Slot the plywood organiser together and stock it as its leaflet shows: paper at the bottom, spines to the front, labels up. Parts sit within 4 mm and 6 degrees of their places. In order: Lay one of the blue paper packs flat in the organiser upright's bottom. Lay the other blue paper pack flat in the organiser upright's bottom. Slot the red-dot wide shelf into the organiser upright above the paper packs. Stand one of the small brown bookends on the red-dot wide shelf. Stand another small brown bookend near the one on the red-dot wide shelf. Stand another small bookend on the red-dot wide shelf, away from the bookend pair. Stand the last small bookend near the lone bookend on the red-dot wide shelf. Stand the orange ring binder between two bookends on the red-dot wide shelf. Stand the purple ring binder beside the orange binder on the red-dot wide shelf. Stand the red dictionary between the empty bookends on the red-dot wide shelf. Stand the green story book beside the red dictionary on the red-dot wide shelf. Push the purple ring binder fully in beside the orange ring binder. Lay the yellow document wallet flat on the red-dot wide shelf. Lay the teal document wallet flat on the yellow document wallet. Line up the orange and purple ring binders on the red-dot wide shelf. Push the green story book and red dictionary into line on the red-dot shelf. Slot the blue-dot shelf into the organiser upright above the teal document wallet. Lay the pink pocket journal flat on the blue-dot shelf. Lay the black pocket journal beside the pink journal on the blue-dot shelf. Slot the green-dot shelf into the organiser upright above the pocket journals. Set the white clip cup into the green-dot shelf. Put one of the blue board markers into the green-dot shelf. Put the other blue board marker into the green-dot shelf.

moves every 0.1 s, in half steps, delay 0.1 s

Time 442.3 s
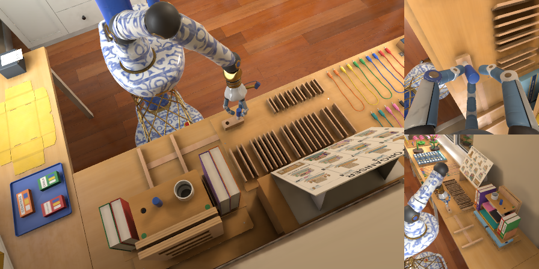C565 R517760393512595472462478410029t500478647i520512647m480511647e462635396

Rt500504498i495497498m505498498
Rt500501500i499499500m502499500
Rt500503499i496498498m503498499
Rt500507498i492495496m507496497
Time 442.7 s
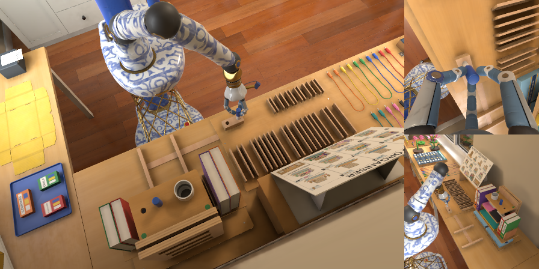C565 R517760393512595472462478410022t500481646i517510646m483510646e462635396

Rt500511495i487492493m512493493
Rm512493494
hold
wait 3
R500478500
